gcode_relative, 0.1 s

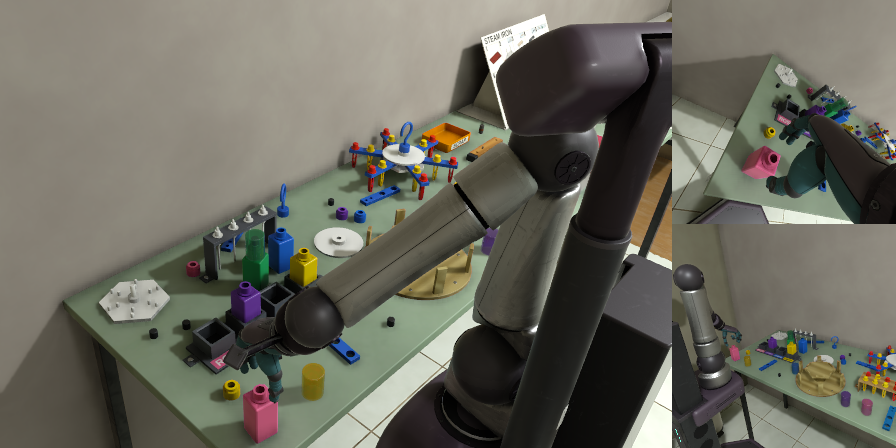R 329 210 122, 0 0 -100, 98 -19 0, 59, tips 15 10 125, 24 84 126, 7 84 126, -10 40 66, -22 39 60. Base. Camera -188 667 880, 54 -63 -56, -74 -67 5

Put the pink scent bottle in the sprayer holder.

G91 G1 X0.0 Y0.6 Z-2.2 A0.2 B-0.1 C0.3 S59.1
